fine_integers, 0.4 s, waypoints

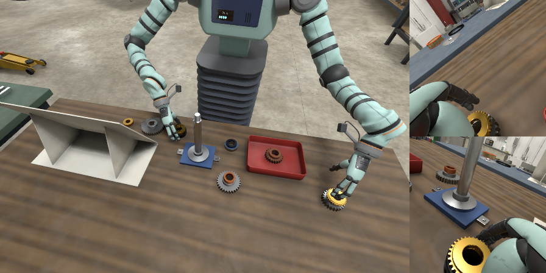R 438 -134 16, -11 41 -91, 97 26 0, 74, tips 13 -4 104, 17 83 106, 3 83 105. L 552 426 71, -3 -23 -97, -100 3 2, 78, tips 13 6 105, 18 -85 106, 4 -84 105. Base. Camera 950 115 625, -63 -17 -76, -27 96 1
43798,-13446,1637,-16859,-22027,-3704,7429,1284,-411,10424,1749,8284,10566,306,8271,10510,55152,42630,7075,20570,-21200,2208,7791,1293,589,10466,1810,-8491,10566,357,-8431,10514,0,0,0

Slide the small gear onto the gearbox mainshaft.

43798,-13446,1596,-16853,-22010,-3687,7469,1277,-405,10425,1749,8291,10563,331,8251,10525,57885,47731,5863,22236,-20395,1929,7805,1287,592,10481,1800,-8455,10576,358,-8448,10514,-12,12,1
